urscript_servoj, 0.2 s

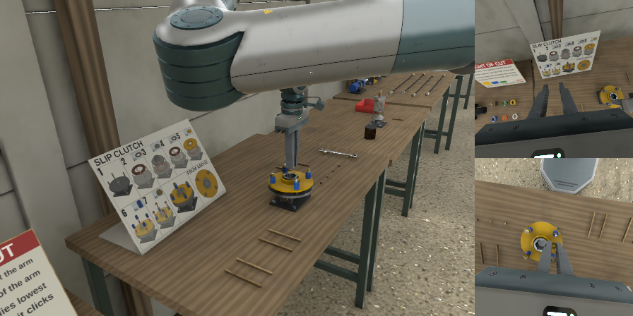R joints 77 22 -99 93 -103 77 -106, 594 -62 164, 0 0 -100, -1 100 0, 12. L joints 82 47 -64 113 -114 98 60, 674 265 466, 48 1 -88, 2 -100 0, 28. Torso joints 930. Base. Camera 97 856 628, 57 -73 -39, -80 -60 -5
servoj([1.3447, 0.3785, -1.7319, 1.6277, -1.8051, 1.3416, -1.8544]) # right
rq_move(231) # right
servoj([1.4325, 0.8199, -1.1183, 1.9726, -1.9861, 1.7018, 1.0458]) # left
rq_move(200) # left
set_torso([0.930])
set_base([0.000, 0.000, 0.0000])

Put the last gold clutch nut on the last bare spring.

servoj([1.3367, 0.3822, -1.7377, 1.6192, -1.8107, 1.3323, -1.8809]) # right
rq_move(254) # right
set_base([0.000, 0.000, -0.0002])
